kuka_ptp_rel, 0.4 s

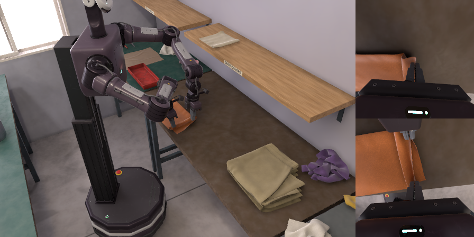R joints 65 19 -97 105 -76 -36 143, 363 -1 43, 17 6 -98, 48 -88 3, 2. L joints 79 20 -106 82 -68 -4 1, 471 60 43, -5 -6 -100, 48 -88 3, 2. Torso joints 767. Base. Camera 541 -1471 1176, -8 80 -59, 100 5 -7

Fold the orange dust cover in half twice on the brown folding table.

R: PTP_REL {A1 0.62, A2 -0.58, A3 -0.68, A4 0.15, A5 -0.21, A6 0.02, A7 0.95}
R: GRIP(4.7)
L: PTP_REL {A1 0.03, A2 0.44, A3 0.11, A4 0.26, A5 0.16, A6 0.19, A7 -0.17}
L: GRIP(0.0)
